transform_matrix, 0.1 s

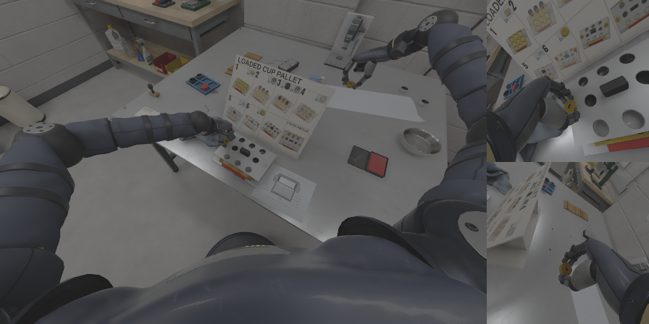R 601 -523 984, 0 0 -100, 90 43 0, 23, tips 16 27 125, 24 64 125, 6 66 125, -10 42 56, -22 41 51. L 565 -24 798, 0 0 -100, -79 61 0, 28, tips 23 -25 124, 24 -68 125, 5 -68 125, -10 -43 56, -22 -42 51. Base. Camera 117 -13 1356, 50 -10 -86, -19 -98 0
right matrix: -0.435 0.901 0.002 0.601 0.901 0.435 -0.002 -0.523 -0.002 0.001 -1.000 0.984; gripper: 0.023; thumb: 0.016 0.027 0.125; index: 0.024 0.064 0.125; middle: 0.006 0.066 0.125; ring: -0.010 0.042 0.056; little: -0.022 0.041 0.051
left matrix: -0.615 -0.789 -0.001 0.565 -0.789 0.615 -0.001 -0.024 0.001 0.001 -1.000 0.798; gripper: 0.028; thumb: 0.023 -0.025 0.124; index: 0.024 -0.068 0.125; middle: 0.005 -0.068 0.125; ring: -0.010 -0.043 0.056; little: -0.022 -0.042 0.051
base: 0.000 0.000 0.000

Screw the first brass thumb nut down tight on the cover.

right matrix: -0.435 0.900 0.002 0.601 0.900 0.435 -0.001 -0.523 -0.002 0.002 -1.000 0.984; gripper: 0.008; thumb: 0.016 0.038 0.122; index: 0.023 0.059 0.124; middle: 0.007 0.061 0.124; little: -0.021 0.041 0.052
left matrix: -0.400 -0.917 -0.001 0.565 -0.917 0.400 0.000 -0.025 0.001 0.001 -1.000 0.799; gripper: 0.010; thumb: 0.015 -0.028 0.125; index: 0.023 -0.066 0.125; middle: 0.006 -0.063 0.125; ring: -0.010 -0.040 0.066; little: -0.021 -0.039 0.060
